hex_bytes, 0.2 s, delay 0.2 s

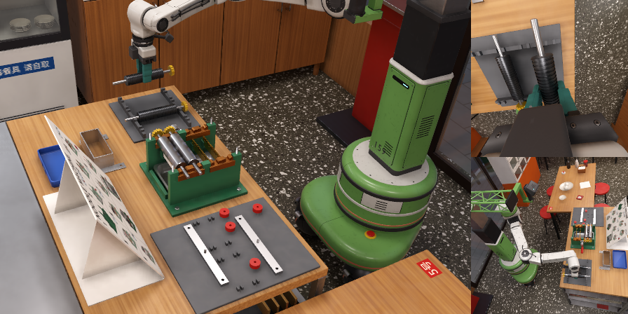R -244 1020 1736, 0 100 0, -52 0 86, 34. Base. Camera 1953, 4 61 79, 100 -6 0

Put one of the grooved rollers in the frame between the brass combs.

8735756FC8077EA5B4FFF800800800
